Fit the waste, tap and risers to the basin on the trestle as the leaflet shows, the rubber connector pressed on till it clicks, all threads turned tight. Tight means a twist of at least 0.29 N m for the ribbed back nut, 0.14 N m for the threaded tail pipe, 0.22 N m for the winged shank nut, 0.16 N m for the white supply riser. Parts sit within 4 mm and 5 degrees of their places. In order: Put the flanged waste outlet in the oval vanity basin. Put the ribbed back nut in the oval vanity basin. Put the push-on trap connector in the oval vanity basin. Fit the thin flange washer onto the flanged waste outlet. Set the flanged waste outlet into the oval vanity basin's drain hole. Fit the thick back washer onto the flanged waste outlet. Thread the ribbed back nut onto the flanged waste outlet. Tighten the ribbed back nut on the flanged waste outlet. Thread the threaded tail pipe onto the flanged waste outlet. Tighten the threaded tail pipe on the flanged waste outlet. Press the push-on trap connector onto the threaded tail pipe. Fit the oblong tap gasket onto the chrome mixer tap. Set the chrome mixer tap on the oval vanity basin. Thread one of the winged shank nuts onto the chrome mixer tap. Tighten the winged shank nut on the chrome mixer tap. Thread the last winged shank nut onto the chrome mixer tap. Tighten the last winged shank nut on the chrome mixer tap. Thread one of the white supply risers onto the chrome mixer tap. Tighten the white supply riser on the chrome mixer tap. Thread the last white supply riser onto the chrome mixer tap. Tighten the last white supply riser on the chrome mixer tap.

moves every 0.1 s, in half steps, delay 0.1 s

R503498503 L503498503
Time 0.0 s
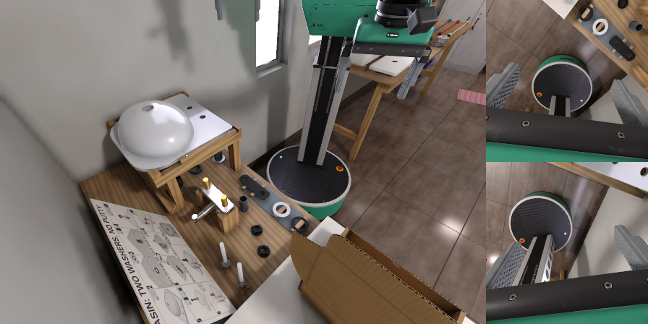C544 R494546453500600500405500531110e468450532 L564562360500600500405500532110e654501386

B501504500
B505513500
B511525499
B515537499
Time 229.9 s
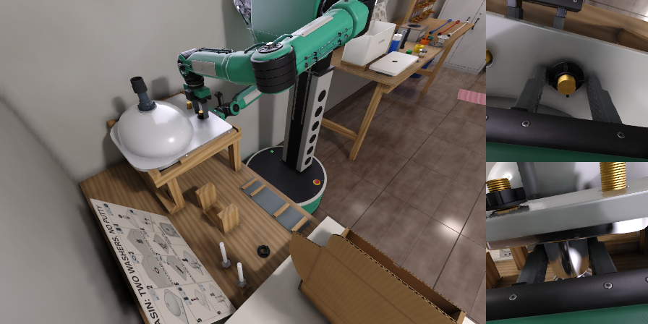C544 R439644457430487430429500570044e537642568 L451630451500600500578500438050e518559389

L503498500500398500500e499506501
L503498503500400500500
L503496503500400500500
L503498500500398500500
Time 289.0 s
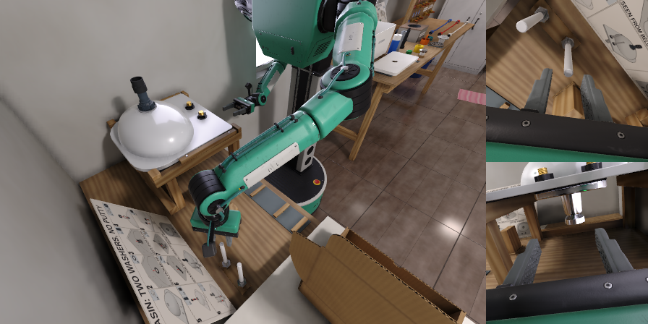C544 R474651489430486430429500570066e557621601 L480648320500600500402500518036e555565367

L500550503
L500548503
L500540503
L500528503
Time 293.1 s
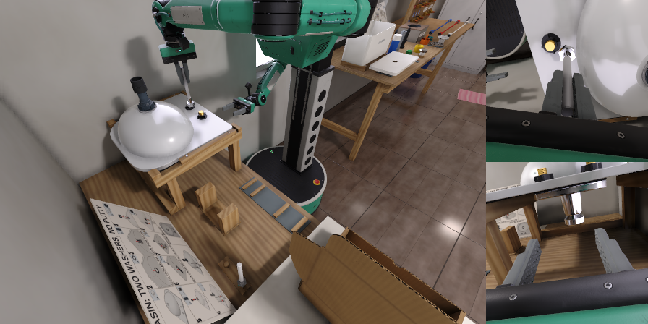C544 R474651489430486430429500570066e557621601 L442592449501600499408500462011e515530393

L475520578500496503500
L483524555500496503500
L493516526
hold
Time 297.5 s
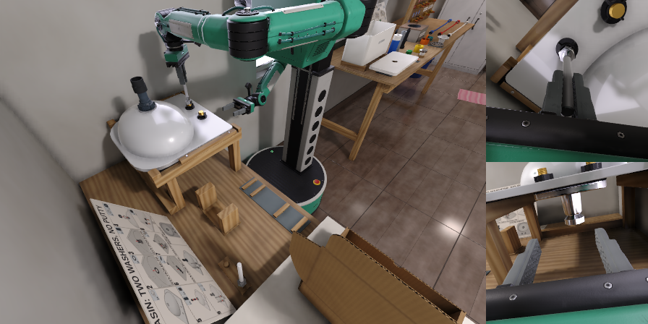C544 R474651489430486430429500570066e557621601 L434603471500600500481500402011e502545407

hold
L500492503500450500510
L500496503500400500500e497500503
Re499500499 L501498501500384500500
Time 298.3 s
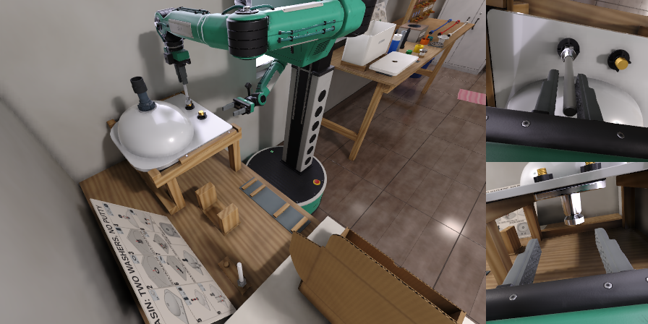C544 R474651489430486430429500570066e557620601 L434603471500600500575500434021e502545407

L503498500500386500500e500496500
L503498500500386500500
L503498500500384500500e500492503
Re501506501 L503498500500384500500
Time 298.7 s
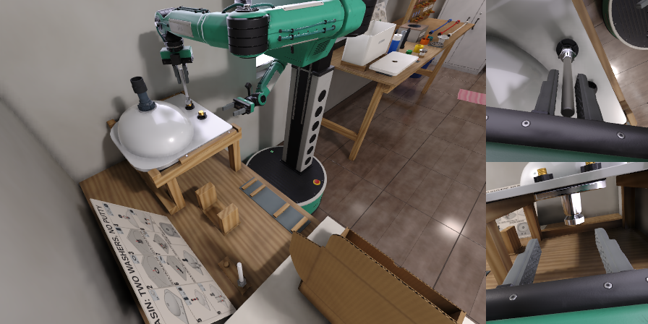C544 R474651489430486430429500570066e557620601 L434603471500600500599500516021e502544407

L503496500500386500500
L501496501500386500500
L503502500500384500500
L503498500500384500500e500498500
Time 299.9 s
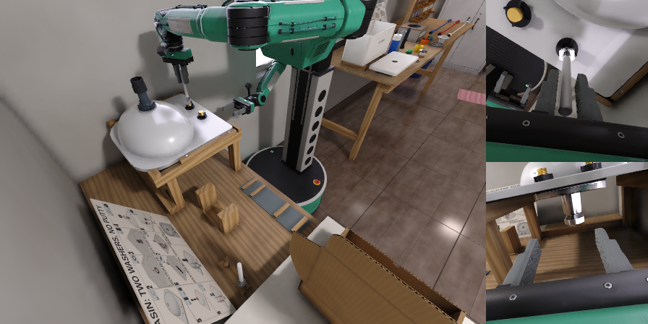C544 R474651489430486430429500570066e557621601 L434603471501600500408501540021e502539408

L504500501500394500500
L503498500500434500500
L503498500501478501500
hold
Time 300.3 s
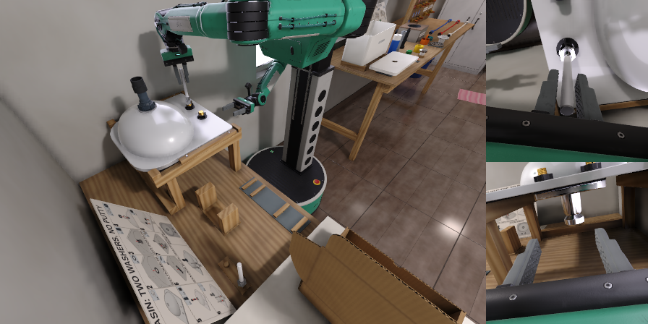C544 R474651489430486430429500570066e557621601 L434603471501600500409500459021e502537409

L503498500499500501500
hold
hold
hold
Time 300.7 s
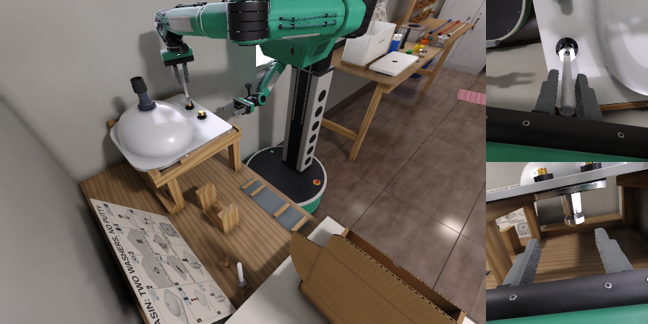C544 R474651489430486430429500570066e557621601 L434603471500600500409500458021e502537409

hold
L504498498
L506498497
hold
hold
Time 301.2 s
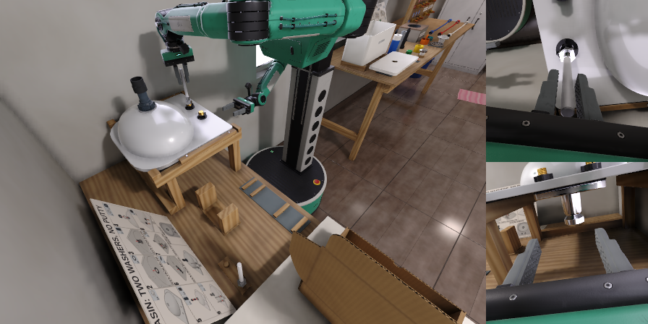C544 R474651489430486430429500570066e557621601 L435603470500600500409500458021e503537408

hold
L501498501500550500479e500502500
L503500500500598500500
L503500500500612500500e499514499
L503500500500616500500
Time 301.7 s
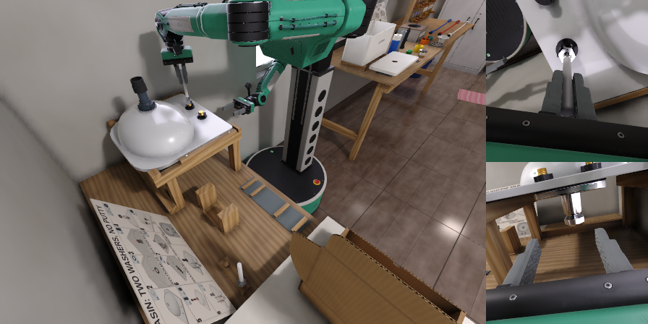C544 R474651489430486430429500570066e557621601 L435603470500600500400500494011e503538408

L503500500500616500500e500508500
L503500500500614500500
L503500500500616500500
L503500500501616499500e499510499
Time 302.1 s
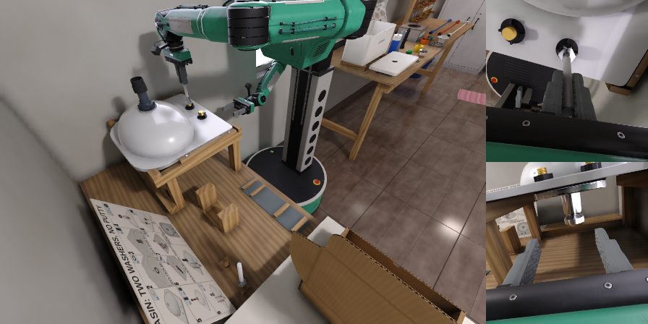C544 R474651489430486430429500570066e557622601 L435604470500600500432500573011e503540408

L503500500500614500500
L504500501500616500500
L503500500500616500500e500508500
L503500500500614500500
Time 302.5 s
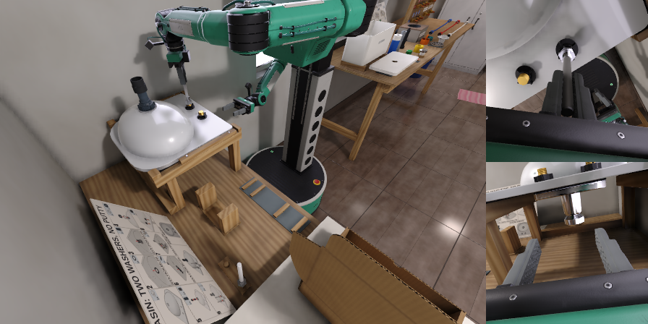C544 R474651489430486430429500570066e556620601 L435604470499600500515500599011e503542407

L503500500500614500500e499504501
L503500500500616500500
L503500500500616500500
L504500498500616500500e501502499
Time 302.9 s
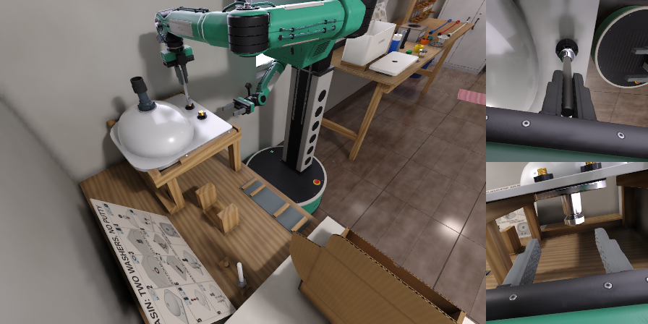C544 R474651489430486430429500570066e557621601 L435604471500600500586500551011e503543407

L503500500500616500500
L503500500500614500500
L503500500500614500500e501502499
L503500500500616500500
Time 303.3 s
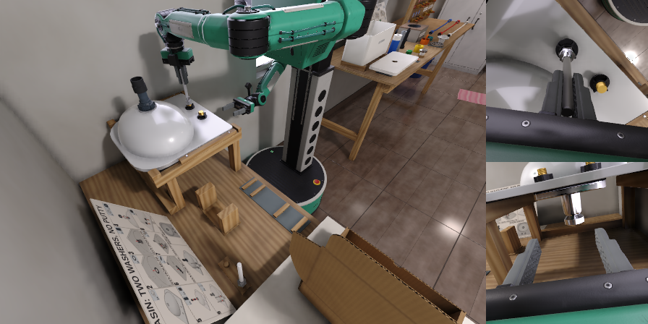C544 R474651489430486430429500570066e557621601 L435604471500600500594500465011e503545407

L503500500500616500500
L503500500500614500500e500504500
L503500500500614500500
L503500500500608500500
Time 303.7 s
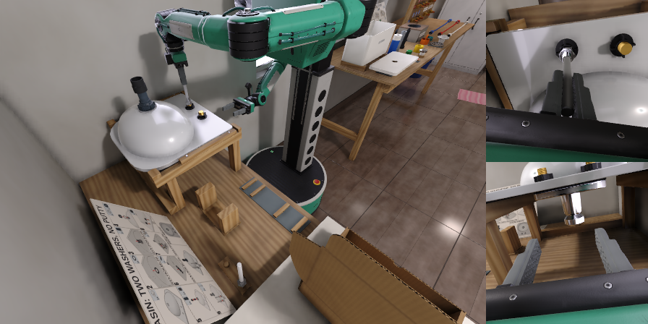C544 R474651489430486430429500570066e557621601 L435604470500600500532500405011e502545407

L503500500500566500500
L503500500500522500500
hold
hold
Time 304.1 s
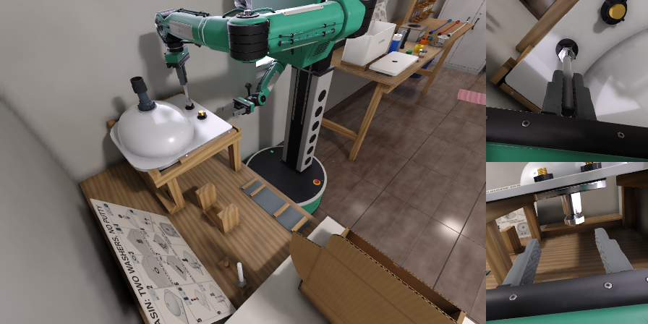C544 R474651489430486430429500570066e557621601 L435604470500600500480500402011e502546407

L503498500500450500510e500494500
L503498500500400500500
L503498500500386500500e499496501
L503498500500384500500
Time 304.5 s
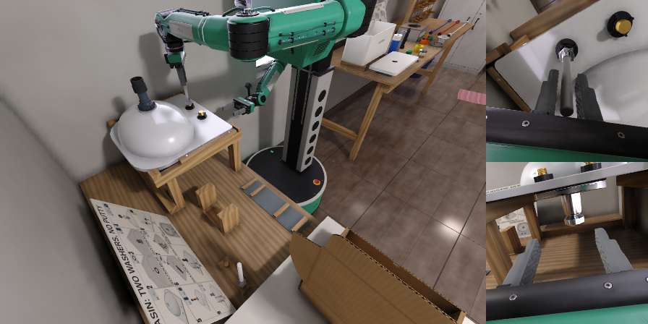C544 R474651489430486430429500570066e557620601 L435604470500600500507500400021e502546407

L503498500500384500500e499494501
L504498501500386500500
L504496501500386500500e497496503
L503498500500384500500
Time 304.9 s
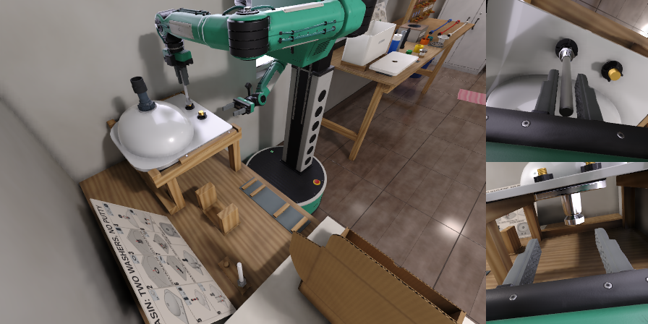C544 R474651489430486430429500570066e557620601 L435604470500600500588500452021e503545407

L500498500500384500500e499494501
Re501502499 L503498500499384499500
L503500500499386499500e499492504
L503500500500386500500
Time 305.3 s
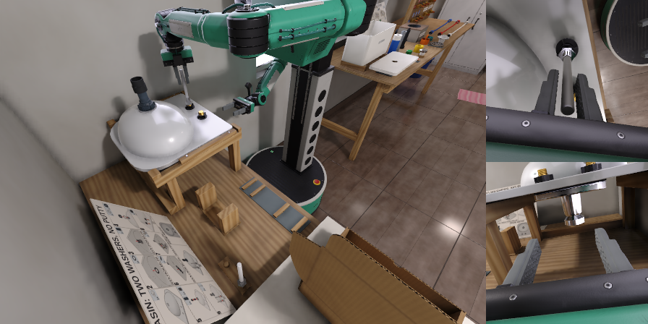C544 R474651489430486430429500570066e557620601 L435604470500600500593500538021e502544407

L501494501499384501500
L504498501500384500500e500494500
L503500500500386500500
L501498499500384500500
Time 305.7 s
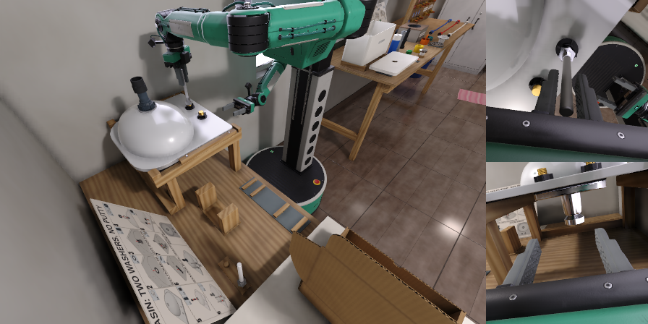C544 R474651489430486430429500570066e557621601 L435604471500600500529500596021e502542408

L503498500500384500500e500496500
L503498500500384500500
L504498501499386501500e501486501
L503500500499386501500
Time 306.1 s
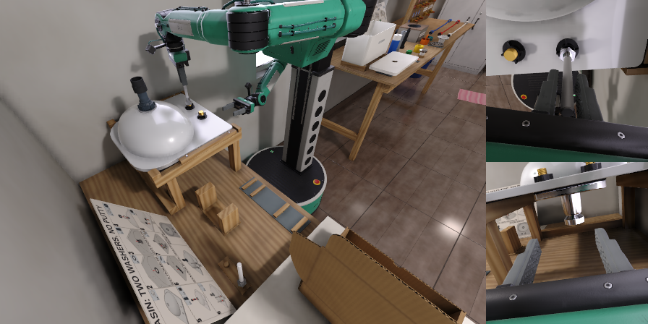C544 R474651489430486430429500570066e557620601 L435604470500600500443500582021e502541408

L503496500500386500500
L503496500501386501500e500490500
L503498500501384501500
L503498500500392500500
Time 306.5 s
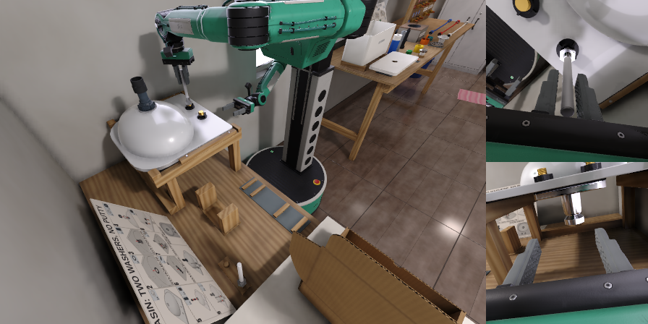C544 R474651489430486430429500570066e557621601 L435604470500600500400500509021e503539408

L503500500500434500500
L501498501500478500500
L503498500
hold
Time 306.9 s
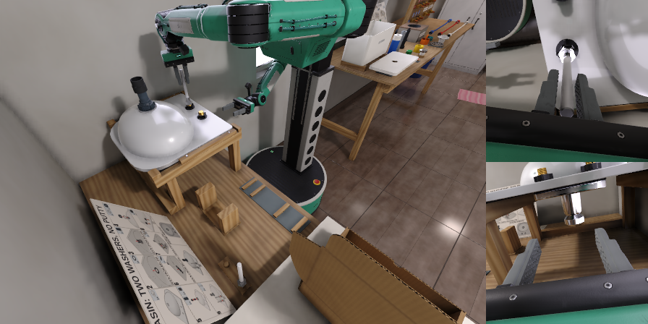C544 R474651489430486430429500570066e557621601 L435604470500600500409500458021e502538408

L503498500500510500479
L503498500500550500500e500500500
L503500500500594500500
L503500500500612500500e500506500
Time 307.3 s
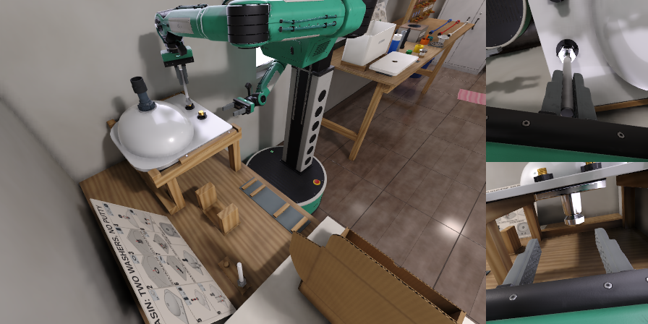C544 R474651489430486430429500570066e557621601 L435604470500600500404500473011e502538408

L504500501500614500500
L504500501500616500500
L504500501501616499500e499512499
L504500501501614499500
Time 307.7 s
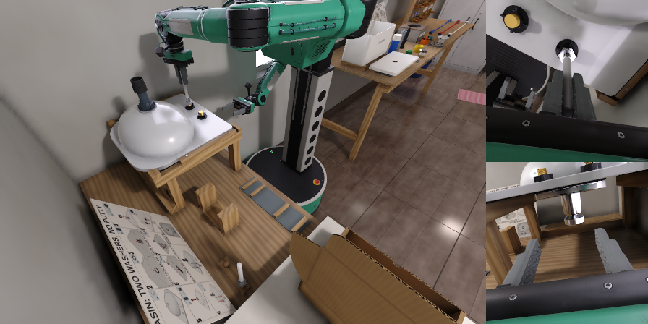C544 R474651489430486430429500570066e557621601 L435604470500600500418500557011e503541408

L504500501500614500500e500504500
L504500501500616500500
L504500501500616500500
L506500500500616500500e501506499
